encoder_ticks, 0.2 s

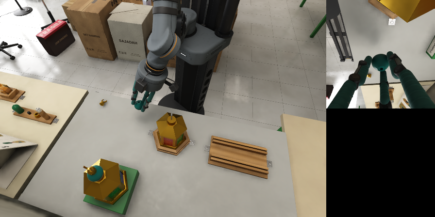R joints -26 -14 13 134 -46 41 74, 473 162 151, 25 -23 -94, 28 95 -16, 42. Torso joints 777. Base. Camera 681 537 718, -37 -42 -83, -73 69 -2
1757,1887,2200,3571,1519,2519,2887,42,777,0,0,2048

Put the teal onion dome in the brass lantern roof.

1736,1858,2153,3542,1555,2573,2757,33,777,0,0,2048
